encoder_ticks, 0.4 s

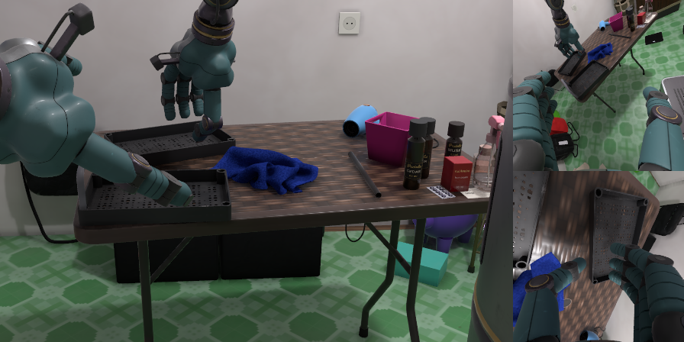R joints -2 72 -16 70 135 -17 -124, 955 -268 106, 42 -15 -90, 85 -29 44, 52, tips 0 -43 232, 37 38 234, 0 38 234, -37 38 235. L joints 47 47 11 111 52 47 -96, 605 216 263, 31 -84 -45, -90 -10 -43, 202, tips 0 120 232, 37 -117 234, 0 -117 234, -37 -117 234. Torso joints 214. Camera -8 657 511, 59 -71 -37, -77 -64 1
2027,2864,1870,2842,3588,1858,634,52,0,-43,232,37,38,234,0,38,234,-37,38,235,2584,2585,2176,3309,2638,2584,960,202,0,120,232,37,-117,234,0,-117,234,-37,-117,234,214

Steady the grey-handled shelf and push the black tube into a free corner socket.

2066,2783,1930,2920,3559,1833,540,50,0,-41,232,37,37,234,0,37,234,-37,37,235,2583,2584,2176,3309,2639,2583,960,202,0,120,232,37,-117,234,0,-117,234,-37,-117,234,213
